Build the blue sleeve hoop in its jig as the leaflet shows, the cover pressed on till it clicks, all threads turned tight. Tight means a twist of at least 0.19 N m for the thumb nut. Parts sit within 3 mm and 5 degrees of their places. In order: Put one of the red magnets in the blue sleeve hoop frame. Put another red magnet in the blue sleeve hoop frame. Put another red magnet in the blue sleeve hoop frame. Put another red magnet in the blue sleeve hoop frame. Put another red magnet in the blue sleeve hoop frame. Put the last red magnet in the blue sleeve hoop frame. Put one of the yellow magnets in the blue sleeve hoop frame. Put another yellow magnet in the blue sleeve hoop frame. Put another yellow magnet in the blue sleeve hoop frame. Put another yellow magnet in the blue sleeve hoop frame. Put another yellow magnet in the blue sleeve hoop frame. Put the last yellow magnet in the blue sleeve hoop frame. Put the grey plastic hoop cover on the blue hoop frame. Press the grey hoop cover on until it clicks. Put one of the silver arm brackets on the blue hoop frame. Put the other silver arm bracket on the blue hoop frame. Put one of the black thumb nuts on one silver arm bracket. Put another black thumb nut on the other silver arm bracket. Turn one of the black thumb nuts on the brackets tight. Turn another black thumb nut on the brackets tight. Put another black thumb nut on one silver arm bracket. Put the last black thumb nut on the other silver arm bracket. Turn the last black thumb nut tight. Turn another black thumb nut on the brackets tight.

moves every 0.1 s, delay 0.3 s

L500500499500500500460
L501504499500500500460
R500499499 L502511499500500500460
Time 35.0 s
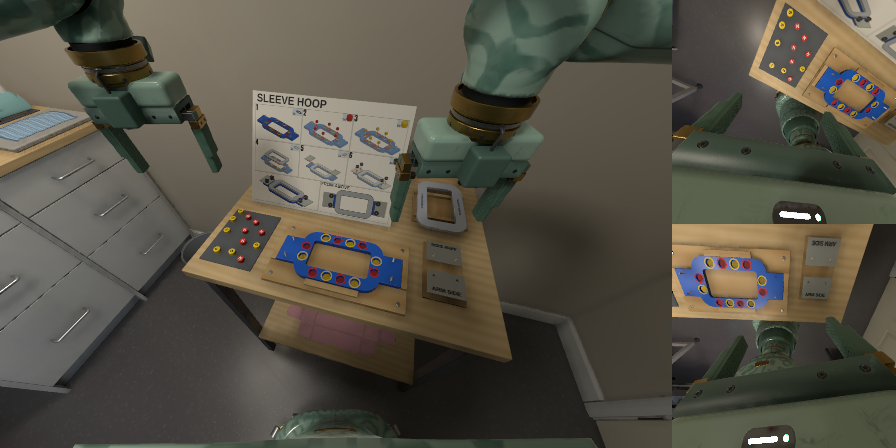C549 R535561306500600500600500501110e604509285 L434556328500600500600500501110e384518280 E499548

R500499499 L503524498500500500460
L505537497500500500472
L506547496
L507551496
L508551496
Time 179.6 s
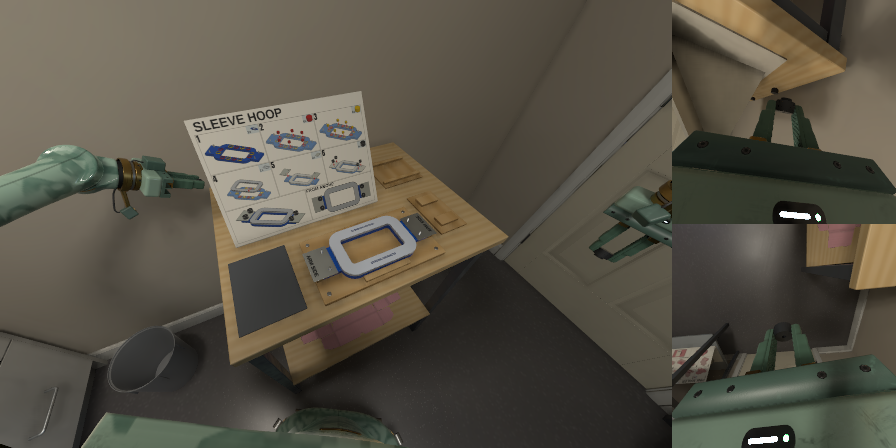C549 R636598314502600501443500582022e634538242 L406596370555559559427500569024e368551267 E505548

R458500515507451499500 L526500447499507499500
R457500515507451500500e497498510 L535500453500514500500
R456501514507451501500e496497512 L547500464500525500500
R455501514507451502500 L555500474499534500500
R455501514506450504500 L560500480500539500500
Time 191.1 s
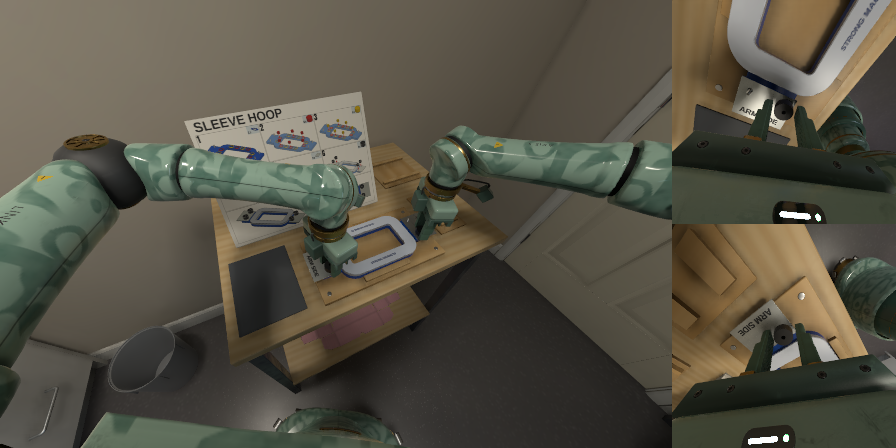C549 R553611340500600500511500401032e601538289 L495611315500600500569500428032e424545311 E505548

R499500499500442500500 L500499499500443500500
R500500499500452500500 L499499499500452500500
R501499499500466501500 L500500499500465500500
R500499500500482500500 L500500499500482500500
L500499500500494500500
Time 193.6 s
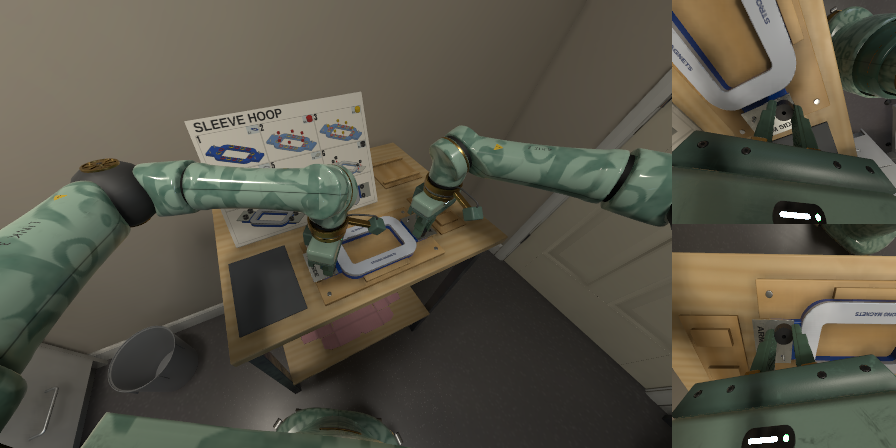C549 R553611340500600500415500447023e601541288 L495611315500600500465500406022e423553310 E505548

R500499500500559500500 L501498499501559500500
R499499500500559500500 L501498500501559500500e502517495
R499499499500559500500 L500499500500559500500
R499499499500560500500 L501499500500560500500
R499499499499559501500 L501499499501560500500e504517495
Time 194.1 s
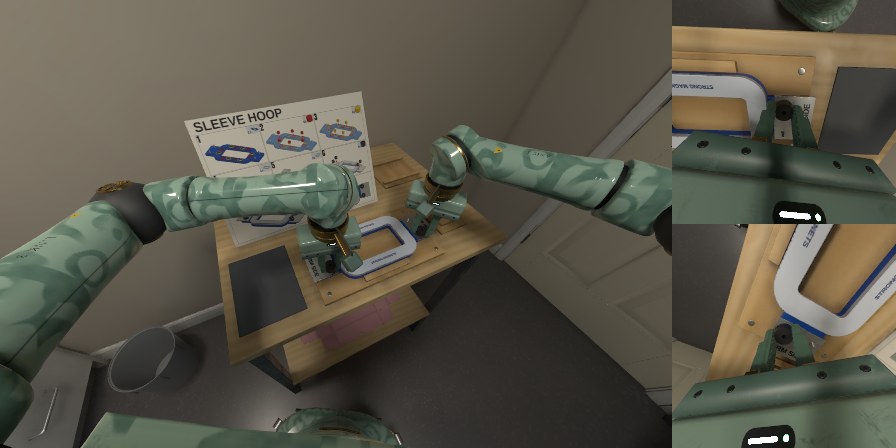C549 R554611340500600500413500550023e602546288 L495611315500600500401500488022e423561308 E505548

R499499499499559501500 L501498499501559500500
R500499499499559500500 L501498499501559500500
R500499499500558500500 L501498500501557500500e506516493
R500499499500548500500 L501499500501548500500
R500499500500533500510 L501499500501533500510
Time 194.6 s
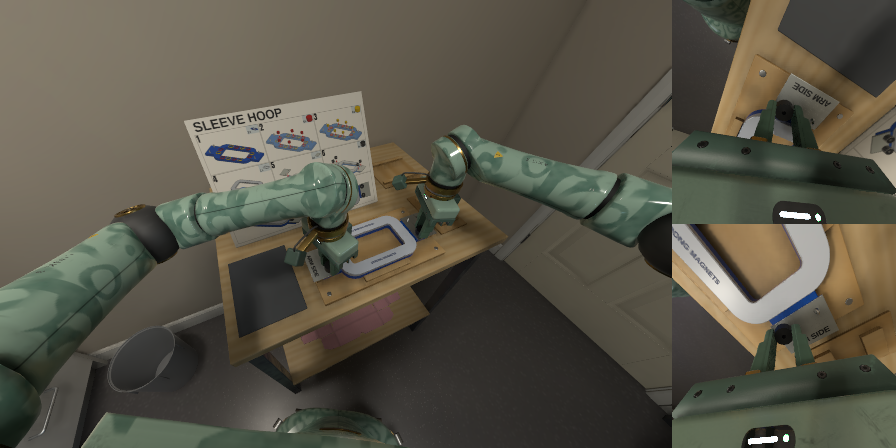C549 R553611340500600500505500600022e602552287 L495611315500600500443500582022e425570305 E505548

R500499500500506500500 L501498500501507500500
R500499499500481500500 L501498499500482500500
R500499499500460500500 L500500499500460499500e496491504
R499499499500447500500 L499500499500447499500
R499500499500442500500 L499500499500441500500
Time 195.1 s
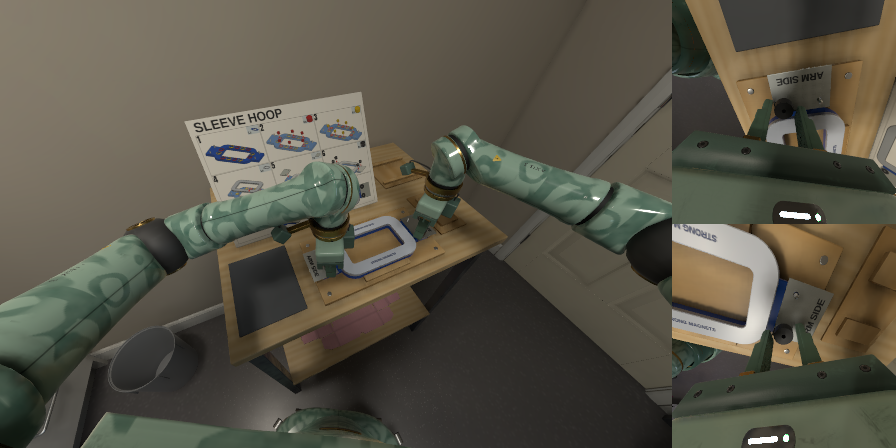C549 R553611340500600500554500584032e601556287 L495611315500600500492500600032e427575303 E505548

R500499499501441500500 L500500500500440500500e496484506
R500499500501441500500 L500500500500441500500
R500499500500440500500 L500499499499441500500
R500499500500440500500 L499499499500441500500e497485505
R500500499501441501500 L499500499500441499500
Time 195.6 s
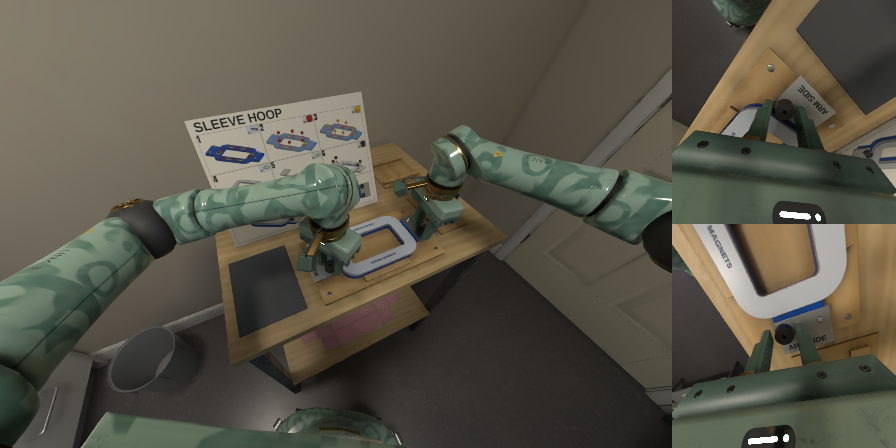C549 R553611340500600500460500592032e602550287 L495611315500600500413500549032e425568306 E505548

R500500499501441501500 L500499499500440499500
R500499499501440500500 L500499500500440500500
R500499499501440500500 L500499500499440500500e500485503
R500499500500441500500 L500500500499441500500
R500499500500441500500 L500500499500441500500
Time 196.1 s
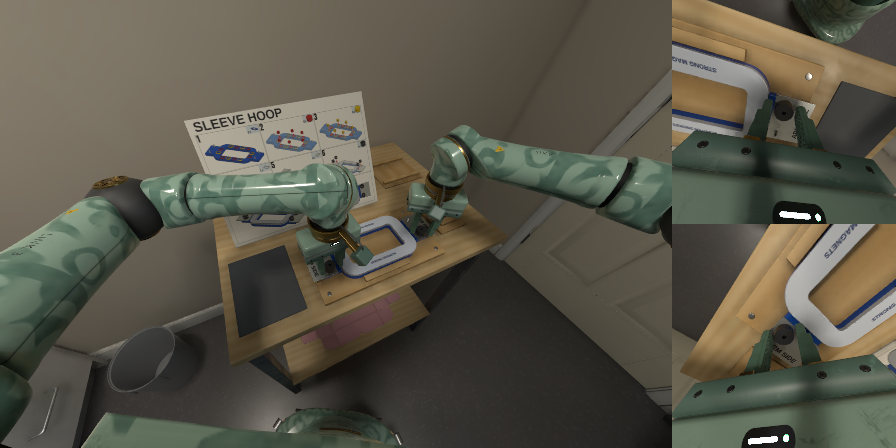C549 R553611340500600500400500507032e602545288 L495610315500600500417500445032e423559308 E505548

R500500500501441500500 L500499499500441500500
R500500499501441500500 L500499499500441499500e500486502
R500499499501441500500 L499499499500441500500
R500499499500440500500 L499500499500441500500
R499499499500441500500 L500499500500441500500
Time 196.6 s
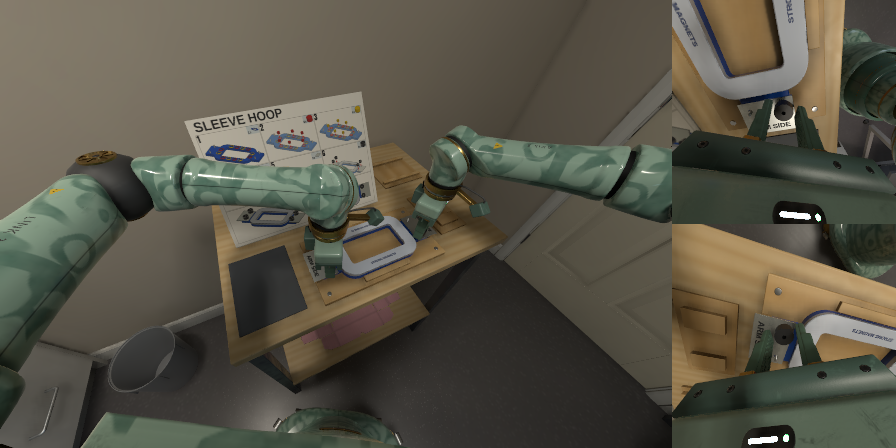C549 R553611340500600500448500415032e601540289 L495611315500600500511500401032e423551310 E505548

R500500500500440500500 L500499500500440499500e501487501
R500499500500440501500 L500499500500440499500
R500499499500441501500 L499500499500441500500
R500499499501443500500 L500500499500443500500
R500500499501453500500 L500499499500453500500
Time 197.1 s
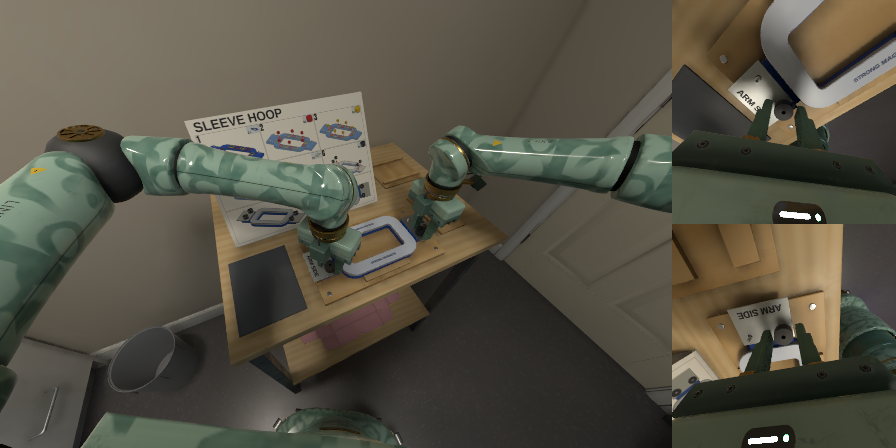C549 R553611340500600500552500415032e600536289 L495611315500600500593500464032e424542311 E505548

R500500500500466500500 L500499500500466500500
R500499500500481500500 L499500500500482500500
L500500500500493499500
hold
L500499499
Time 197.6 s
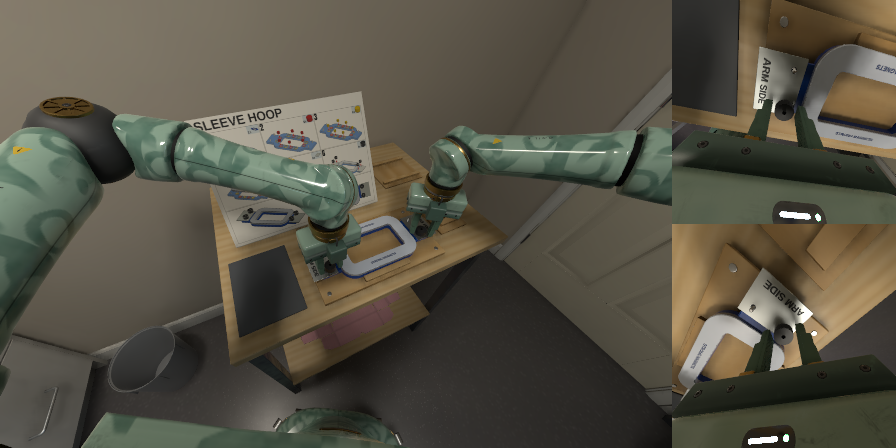C549 R553611340500600500598500481032e599533290 L495611315500600500590500544032e426535311 E505548

R500500499500502500482 L500499499500503500482
R500500499500512500500 L500499499500513500500
R500500499500526500500 L500500499500525500500e498510500
R500500499500541500500 L500500499500541501500
R500500500499553500500 L500500499500553501500
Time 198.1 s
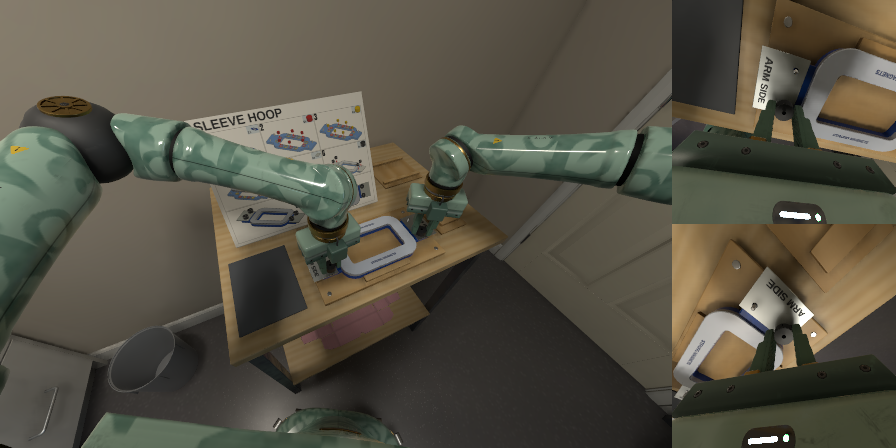C549 R553611340500600500598500481024e599533289 L495611315500600500590500544024e426535311 E505548

R500500500499558500500 L500499499500558500500
R500499500499559500500 L500499500500559500500
R500499499499559500500 L500499500500559501500e497518499
R500499499499560500500 L500499500500560501500
R500499499499560500500 L500499499500559500500
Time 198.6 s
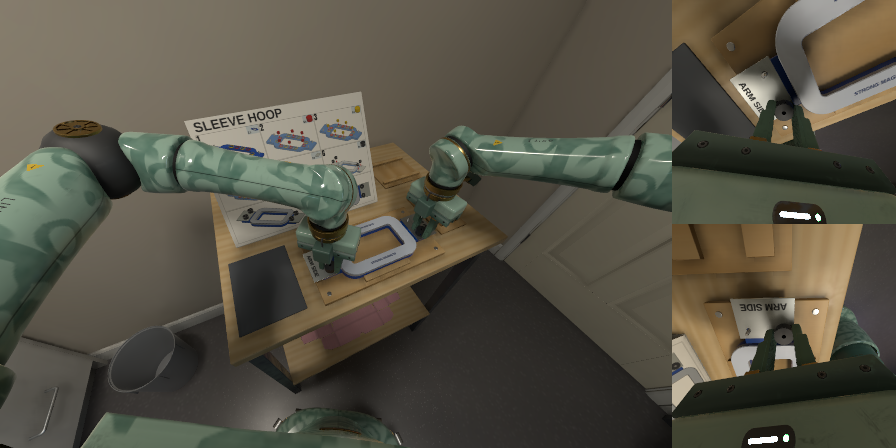C549 R553611340500600500550500413024e600535289 L495611315500600500592500461024e424541311 E505548

R500499499499559500500 L500499499500559500500
R500499499499560500500 L500499499501560500500
R500499499499559500500 L500499499501559500500
R500499499499559500500 L500499499501559500500e500517497
R500499499499559501500 L500499500501559500500
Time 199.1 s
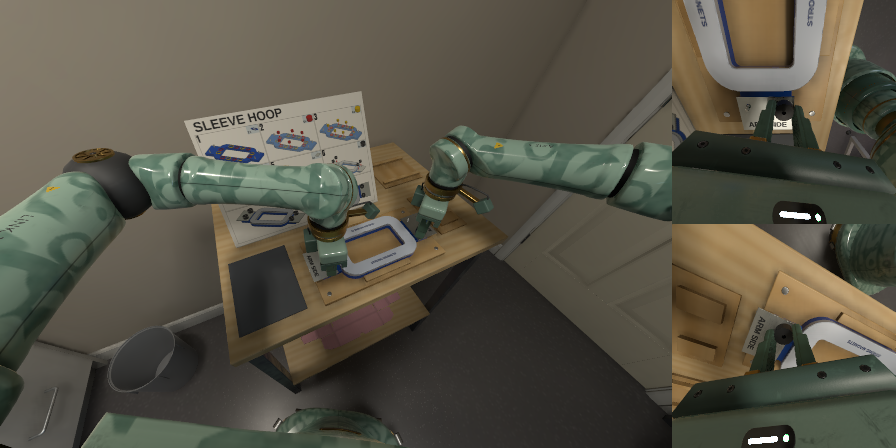C549 R553611340500600501446501416024e601539289 L495611315500600500508500400024e423550310 E505548

R500499499499560501500 L501499500501559500500
R500499499499560501500 L501499499501560500500
R500499499499559501500e501513498 L501499499500560500500e502517495
R499499499499559501500 L501499500500559500500
R499499499499559500500 L500499500501559500500
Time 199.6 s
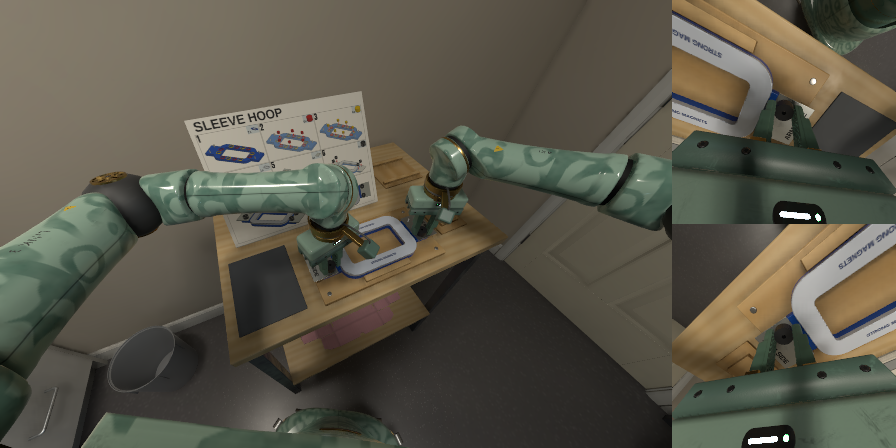C549 R554611340500600500400500499024e602543288 L495611315500600500422500438024e423558309 E505548

R499499500499559500500 L501499500501559500500e503517495
R499499500499559500500 L501498499500559500500
R499499499499560500500 L501499499500560500500
R500499499500559500500 L501499500501560500500e505517494
R500499499500557501500 L501499500501558500500
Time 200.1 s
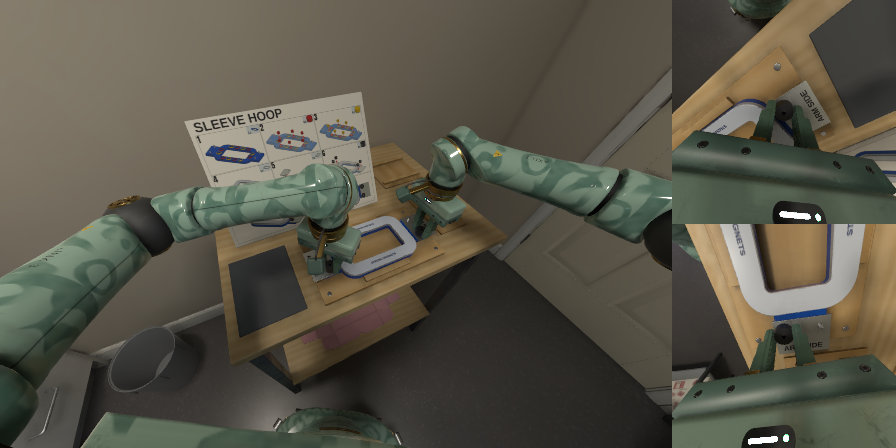C549 R554611340500600500462500593024e602549288 L495611315500600500414500551024e424567306 E505548

R500499499499547501500 L501498500501547500500
R499499500499533501510 L501498499501532500510
R499499500499507500508 L501499499501506500508
R500499499500481500500 L501499499500482500500e499497501
R500499499500460500500 L500500500500460500500
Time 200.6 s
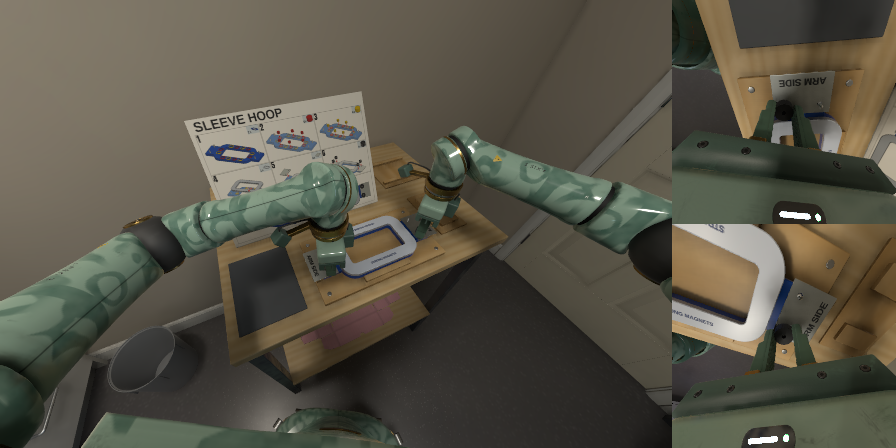C549 R554611340500600500555500584024e602555286 L495611315500600500493500600024e426574303 E505548

R500499499500447501500 L500500500500447500500
R500500499500441501500 L499500500500441500500e495485506
R500500500501441500500 L499500499500440499500
R500499500501440500500 L500499499500440499500
R499499499501440500500 L500499499500441500500
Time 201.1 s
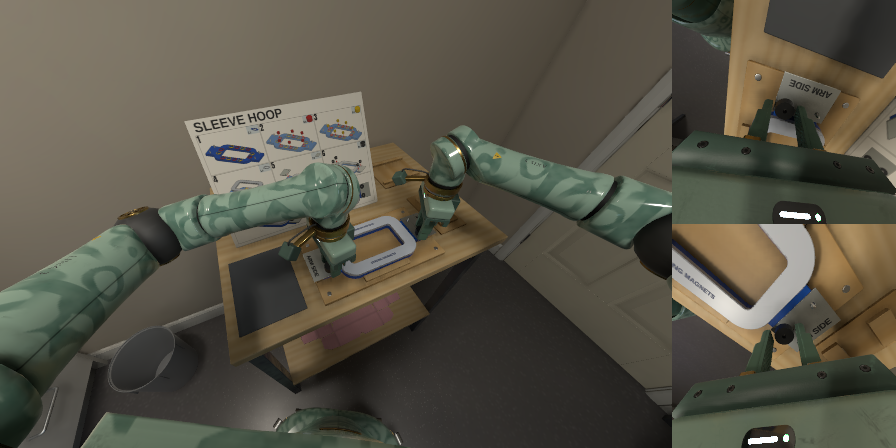C549 R553611340500600500503500600032e602553287 L495611315500600500442500581032e426571305 E505548

R500499499501441500500 L500499499500441500500e498485505
R500499499501441500500 L500500500500441500500
R500499500500440500500 L499500500499441500500
R500499500500440500500 L499499500499441500500
R500500499501441500500 L500499499500440500500e499486503
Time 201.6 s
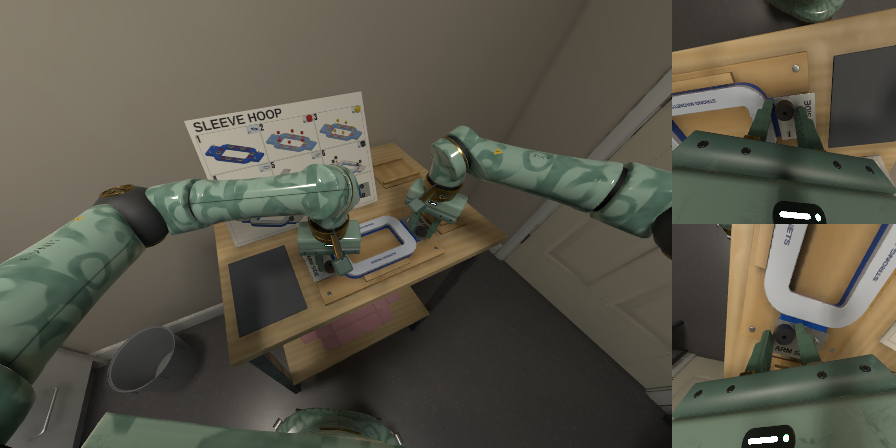C549 R553611340500600500412500548032e602547288 L495611315500600501401500485032e424562308 E505548

R500500499501441501500 L500499499500440500500
R500499499500441500500 L500499499500441500500
R500499500500440500500 L500499500500440500500
R500499499501440500500 L500500500500441499500e500487502
R500500499501441501500 L500500499500441499500
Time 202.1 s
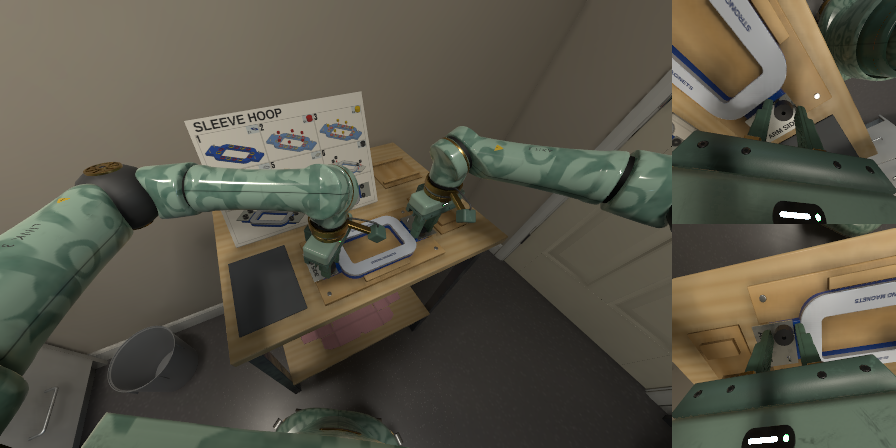C549 R553611340500600500417500445032e602542288 L495611315500600500467500405032e423554310 E505548

R500500499500441500500 L499500499500441500500
R499499500500440500500 L500499499500440500500
R500499500501441500500 L500499500500441500500
R500499500501441500500 L500499500500441500500e503487501
R500500499500441500500 L500499499500441499500
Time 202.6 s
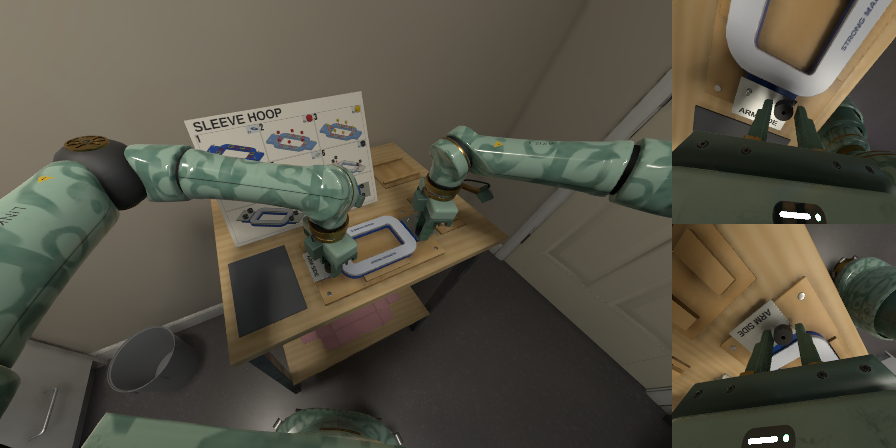C549 R553611340500600500511500401032e601537289 L495611315500600501569501427032e424546311 E505548

R500500499500442500500 L499500499500442499500
R500499500500452500500 L499499500500452500500
R500499499500465500500 L500499500500466500500
R500499499500482500500 L500500499500482500500
R500499499500494500500
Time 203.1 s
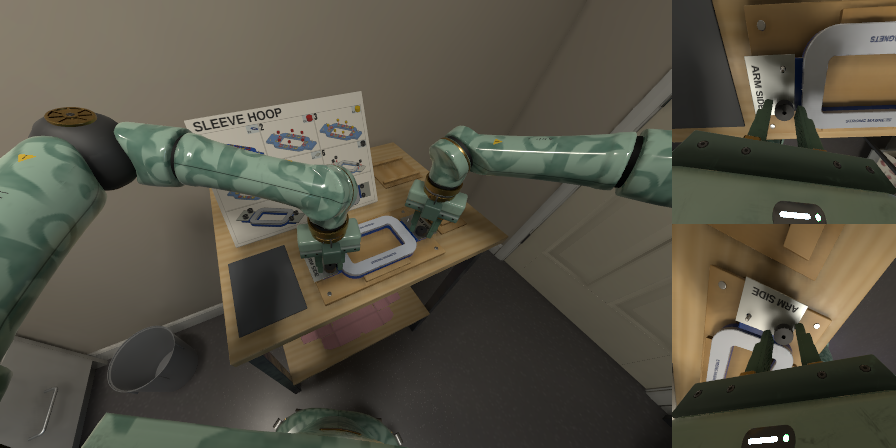C549 R553611340500600500592500461032e600534289 L495611315500600500597500525032e425538311 E505548

hold
hold
R500500500500513500482 L500499500500512500482
R500500500500527500500 L500499500500526500500
R500500500500541500500 L500499499500541500500
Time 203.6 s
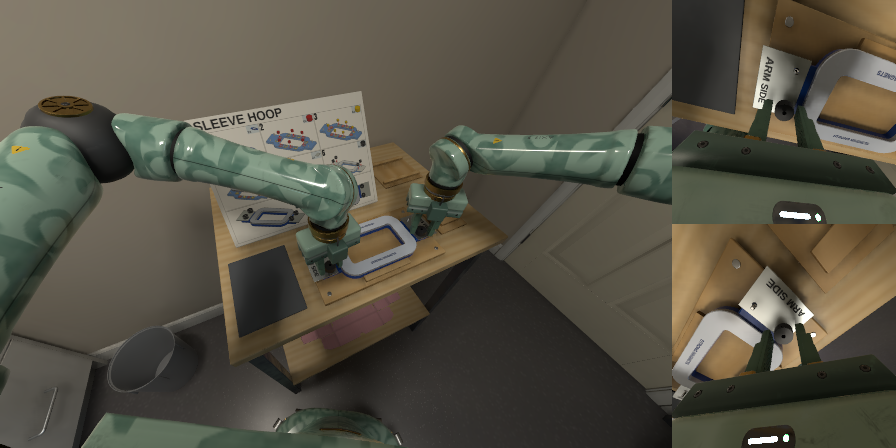C549 R553611340500600500599500484032e599533290 L495611315500600500589500546032e426535311 E505548

R500500500500553500500 L500499499500553500500e495517499
R500500500500559500500 L500499499500559500500
R500500499499559500500 L500499500500559500500
R501500499499559500500 L500499500500559500500
R501500499499560500500 L500499499500560500500
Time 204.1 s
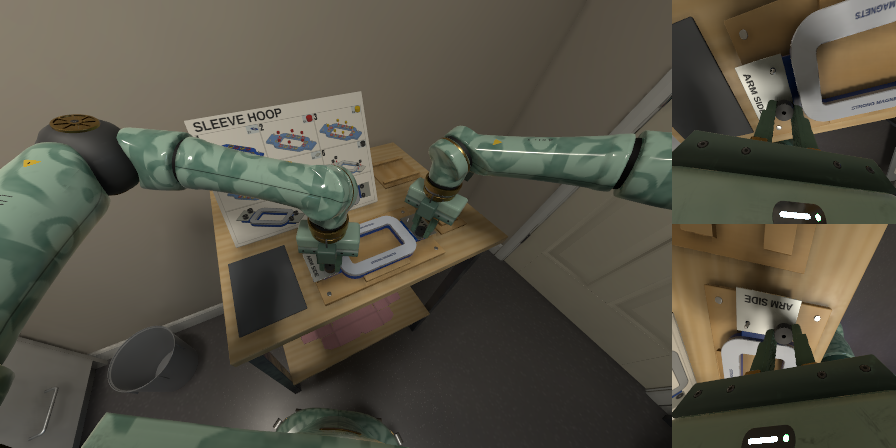C549 R553611340500600500567500426023e600535289 L495611315500600500598500482022e425540311 E505548

R501499499499560499500 L500499499500560501500e498518498
R500499499499559499500 L500499499500559501500
R500499499499560500500 L500499500500560500500
R500499499500559500500 L500499499500560500500
R500499499499559500500 L501499499501559500500
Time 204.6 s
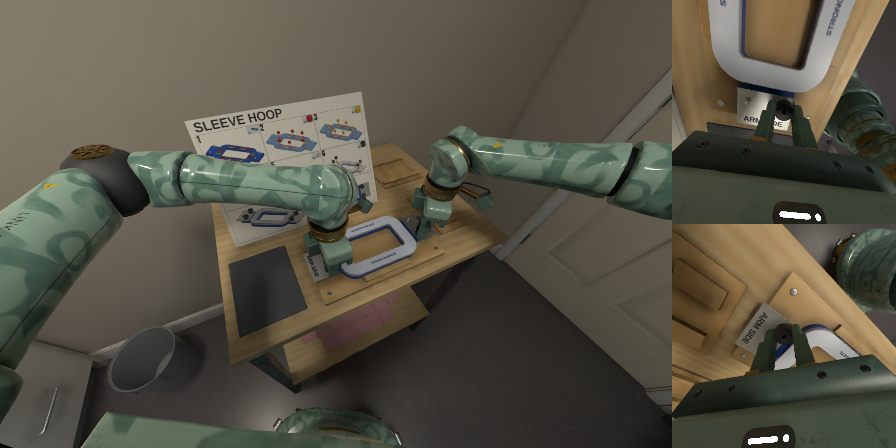C549 R553612340500600500465500406023e601538289 L495611315500600500529500404022e423548310 E505548

R500499500499559500500 L501499499501559500500
R500499499499560500500 L501499500501559500500e501516497
R500499499499560500500 L500499500501559500500
R500499499499560501500 L500499500501560500500
R500499500499560500500 L501498499501560500500e502517495
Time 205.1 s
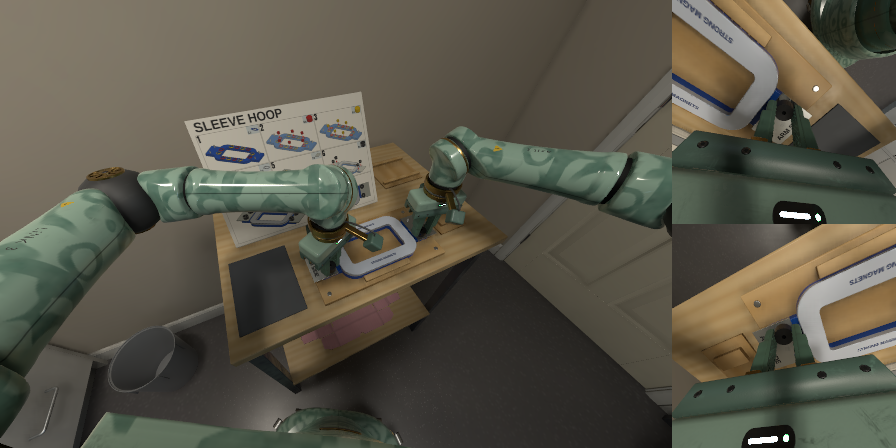C549 R553612340500600500401500487022e602542288 L495611315500600500429500430022e423556309 E505548

R500499500499559500500 L501498499501559500500
R499499499500559500500e500514498 L500499500501559500500
R500499499500560500500 L500499500501560500500
R500499499499559500500 L501499499501560500500
R500499499499559500500 L501498499500559500500e505517494
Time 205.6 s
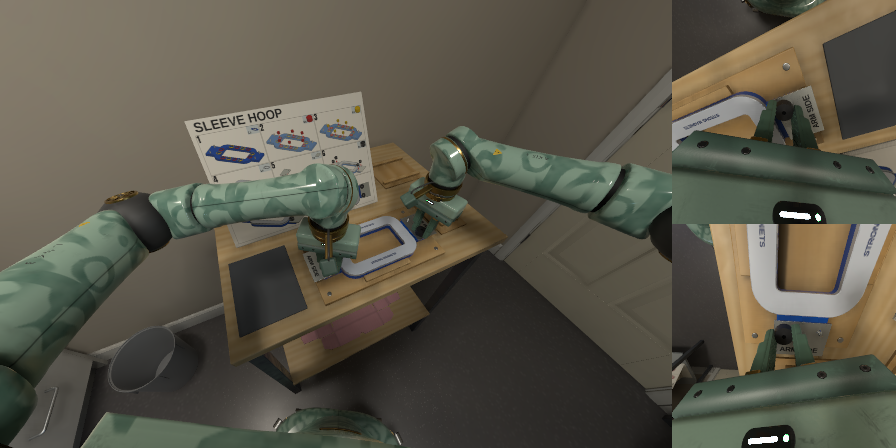C549 R554612340500600500443500582022e602547288 L495611315500600500405500531022e424565307 E505548

R500499500499557500500 L501498500501557500500
R500499500500547500500 L501499500501547500500
R500499500500532501510 L501499500501532500510
R500499500500507501500 L501499500501506500500
R500499499500482500500 L500499499501482500500
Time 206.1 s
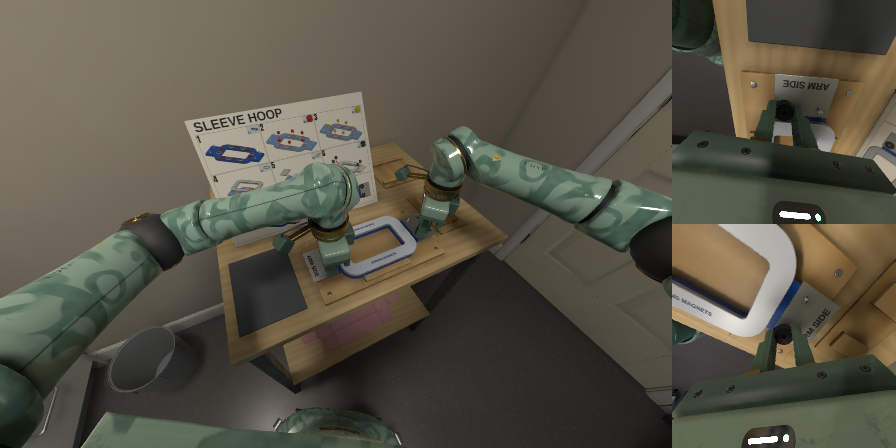C549 R554612340500600500544500590022e602554287 L495611315500600499481501598022e426573304 E505548

R499500499500460500500 L499500499500460500500e496492504
R499499499500447500500 L499500499500447500500
R500499500501441500500 L500500500500441500500
R500499499501440500500 L500499500500441500500e496484505
R500500499500441500500 L500499499500441499500
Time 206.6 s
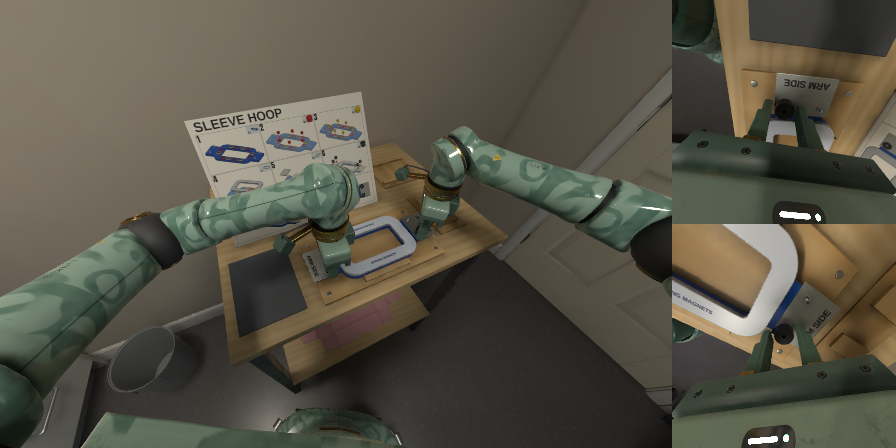C549 R553611340500600500524500597032e602554287 L495611315500600500460500592032e426573304 E505548

R500499499500440500500 L499500499500440499500
R500499500501440500500 L499500500500440500500
R500499500501441500500 L500499500499441500500e499485505
R500499499501441500500 L500499499499441500500
R499499499500441500500 L500500499500441500500
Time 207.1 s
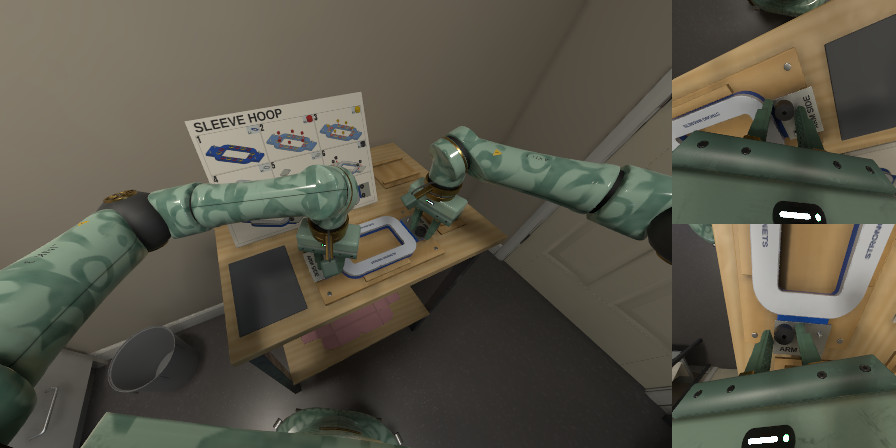C549 R553612340500600500425500566032e602548288 L495611315500600500400500507032e424564307 E505548

R499500499500440500500 L500499500500440500500
R500500500500440501500 L500499499500441500500e499487502
R501500500501441501500 L499499499500441500500
R500499500501441500500 L500500499500441500500
R500499499501440500500 L500500500500440499500
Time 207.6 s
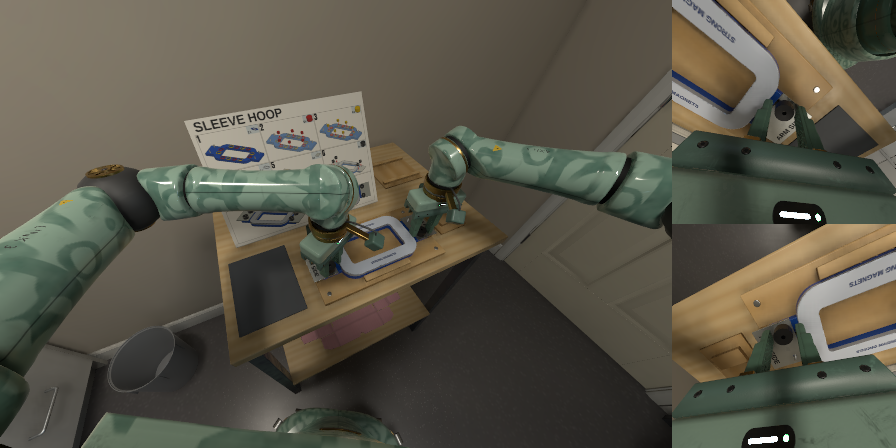C549 R553612340500600500407500463032e601543289 L495611315500600500448500415032e423555309 E505548

R500499499500441500500 L500499500500441499500
R500500499500441500500 L499499499500441500500
R500499499500441500500 L500499499499440500500e502487502
R500499500501440501500 L500500499499440500500
R500499500501441501500 L499500500500441500500
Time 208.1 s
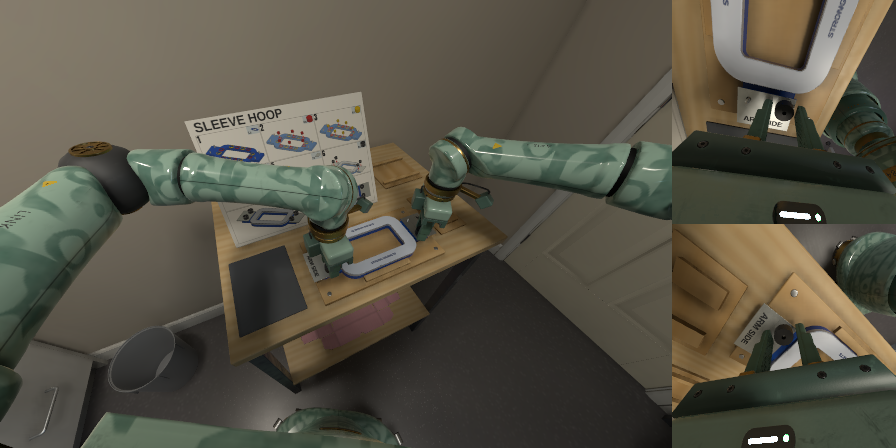C549 R553612340500600500489500401032e601538289 L495611315500600501551500414032e423548311 E505548

R500499499500440500500 L500499500500441500500
R499500499500442499500 L500499499500443499500
R499499500501452500500 L500499499500452500500e502490500
R500500500500466500500 L500499500500465500500
R501499499500482500500 L500500499500482500500
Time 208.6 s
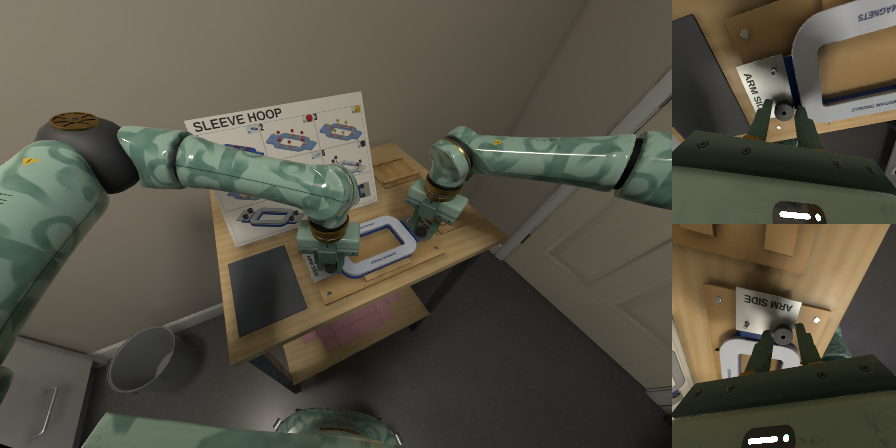C549 R553611340500600500583500444032e600535289 L495611315500600500600500505032e425539311 E505548

hold
L499499500500499500500
R500500500500500500500 L500499500
hold
hold
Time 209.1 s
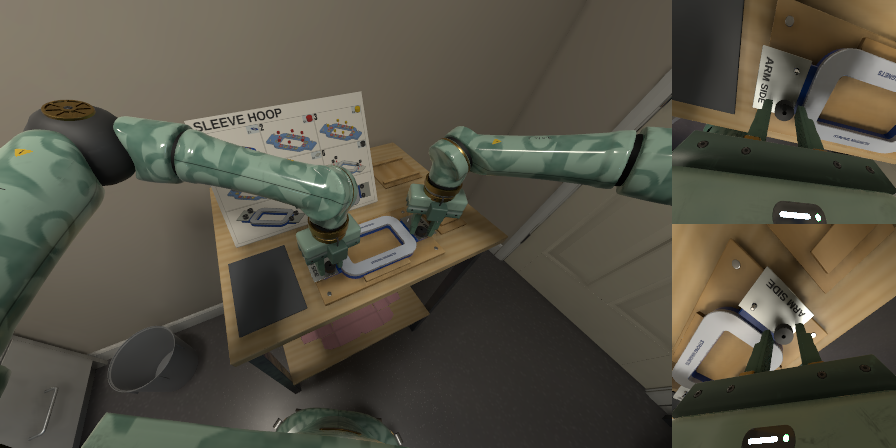C549 R553611340500600500599500484032e599533290 L495611315500600500589500546032e426536311 E505548

R500499499500512500482 L500499499500512500482
R499499499500526500500 L500499499500526500500
R500499499500540500500 L500500500500540500500
R500499499499551500500 L500500500500551500500
R500499499499556500500 L500500499500556500500
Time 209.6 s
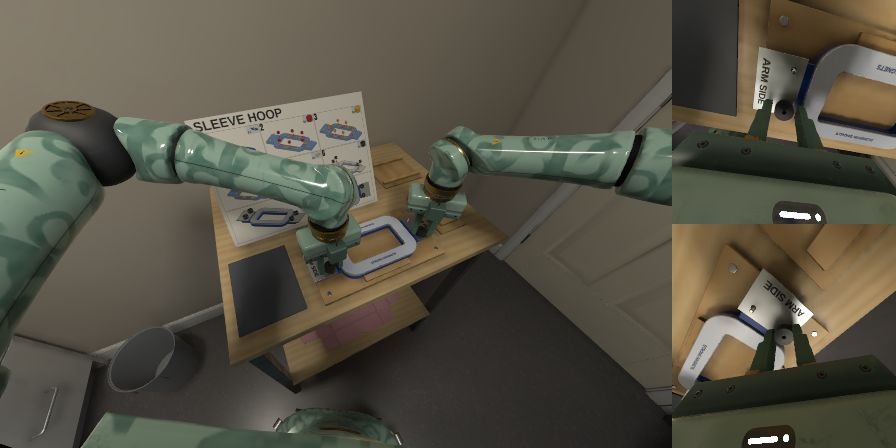C549 R553612340500600500596500472024e599533290 L495611315500600500593500536032e426536311 E505548

R500499500500557500500 L500499499500557500500
R500499500499558500500 L500499499500558500500
R500499499499557500500 L500499499500557500500e496518498
R500499499499557500500 L500499500500557500500
R500499499499557500500 L500499500500557500500
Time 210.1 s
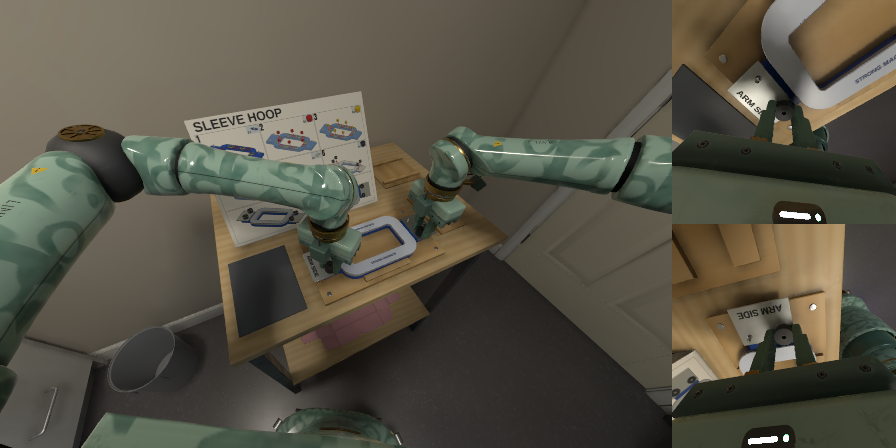C549 R553612340500600500533500406024e600536289 L495611315500600500583500445022e424542311 E505548

R500499499499558500500 L500499499501557500500
R500499499499558500500 L500499499501558500500
R500499499499557500500 L500499499500558500500
R500499499499558500500 L500499500500558500500e499517497
R500499499499558501500 L500499500501557500500
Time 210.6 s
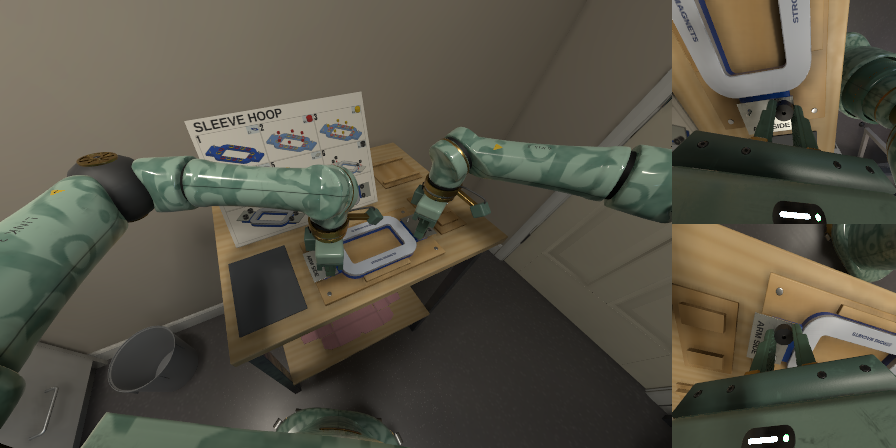C549 R553612340500600501434501425024e601540289 L495611315500600500494500400022e423551310 E505548

R500499499499557501500 L500499499501557500500
R500499500499557500500 L500499499500557500500
R500498500499558500500 L501499500500557500500
R500499500500558500500 L500499500501558500500e502517495
R500499499500557500500 L501499500501558500500
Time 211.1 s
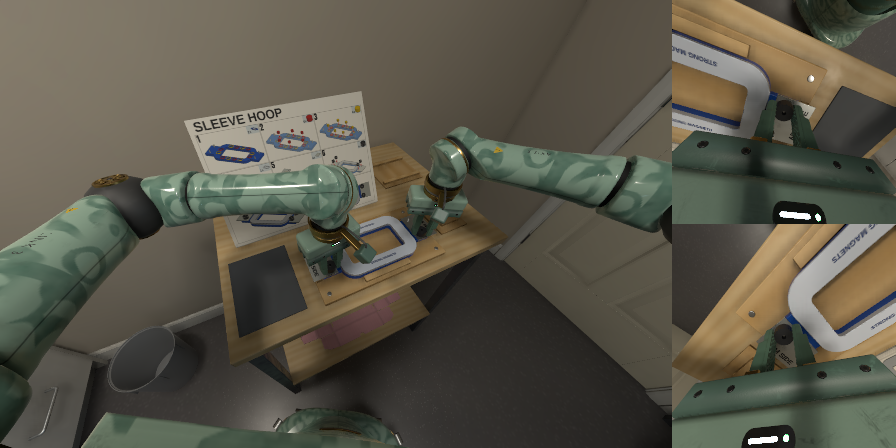C549 R553612340500600500402500519024e602544288 L495611315500600500410500456022e423559309 E505548

R500499499500557500500 L501499500501558500500
R500498499499558501500 L501498500501558500500e504516495
R500498499499557501500 L501498500501557500500
R500498500499555500500 L501499500501555500500
R500498500499546500500 L501499500501545500500
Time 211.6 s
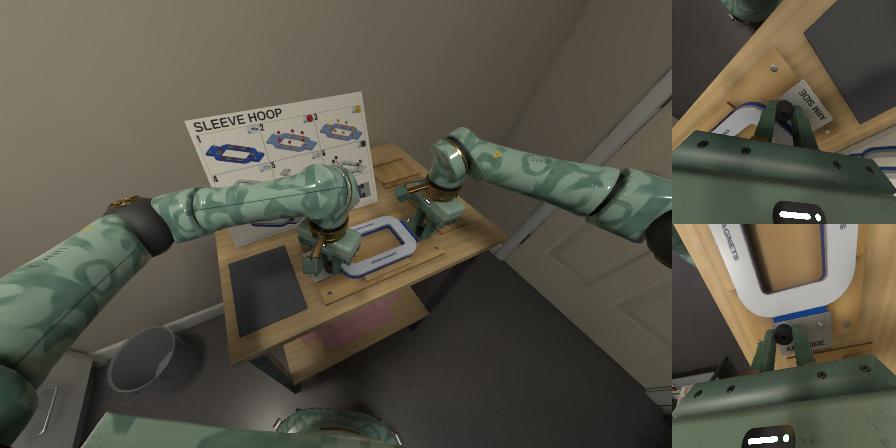C549 R554612340500600500469500595024e602549287 L495611315500600500418500557022e424567306 E505548

R500498500499534501500 L501498500501533500500e504510495
R500499499500519501500 L502498499501519500500
R500499499500508500500
L502499499
hold
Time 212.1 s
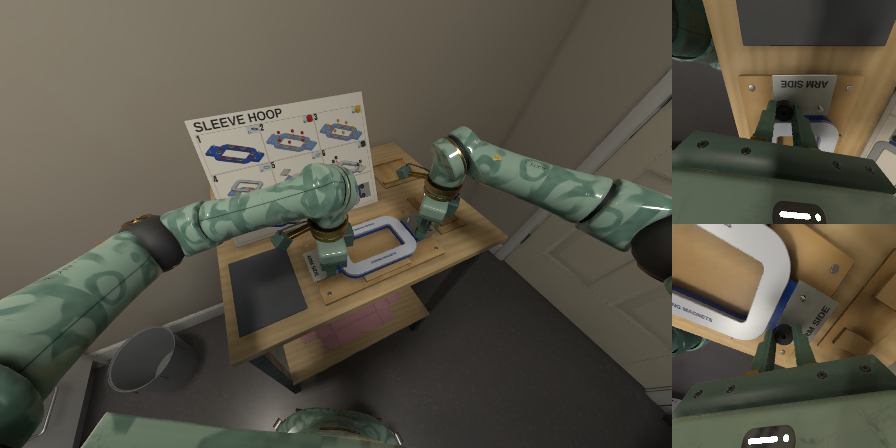C549 R553612340500600500546500589024e602554287 L494611315500600499484501599022e426574304 E505548

hold
R500498500500500500510
R500498500500500500509
hold
hold
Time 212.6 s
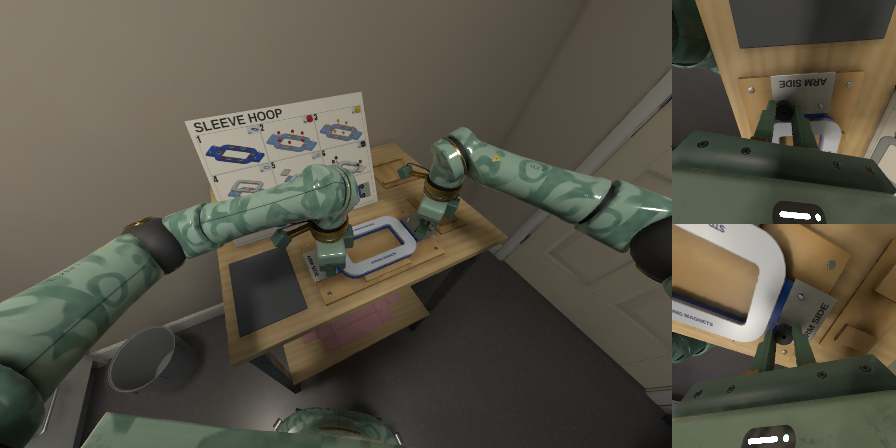C549 R553612340500600500549500587024e602554287 L495612315500600500486500599022e426575303 E505548

L501498500500502500500
L501498500500509500500
R500500499 L502498499500516500500
L502498499500520500500
L502498500500520500500
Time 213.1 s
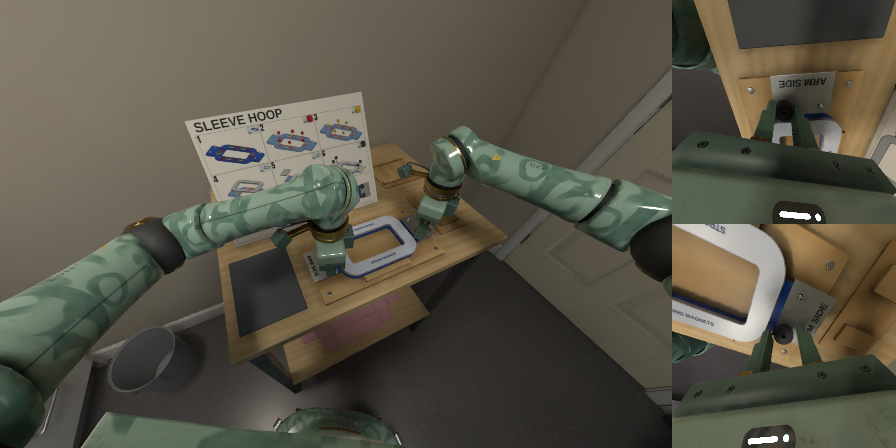C549 R553612340500600500549500587033e602554287 L494612315500600500489500599022e426575303 E505548

L501498500500514499500
hold
hold
hold
L500500500500500500500
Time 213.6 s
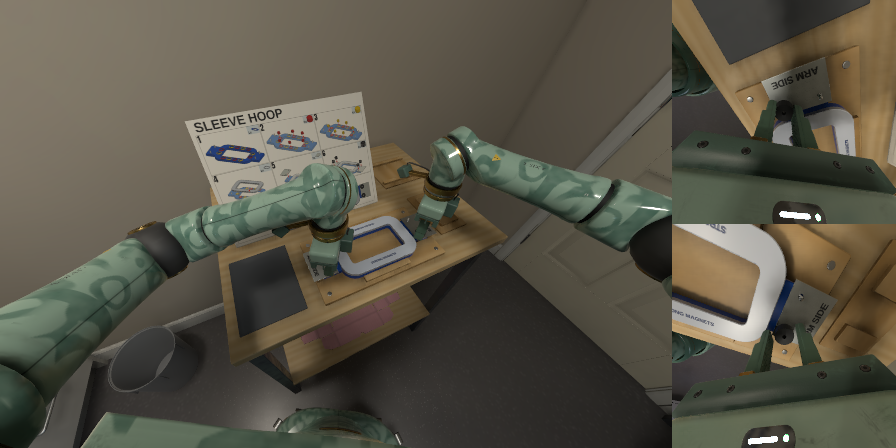C549 R553612340500600500549500587033e602554287 L494611315500600500517500599022e427577302 E505548

hold
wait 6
L500500500500500500511
hold
hold
L500499499
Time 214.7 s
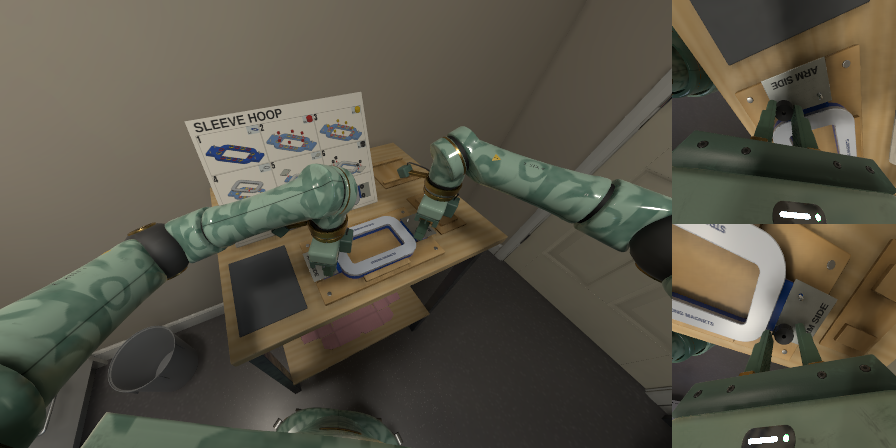C549 R553612340500600500549500587033e602554287 L494612315500600500517500599022e427577302 E505548

R500498499 L500497499
R500493499 L501490499
R500487500 L501481499501497500500
R500478500 L501473499500484500500
R500473499 L500472499500470500500
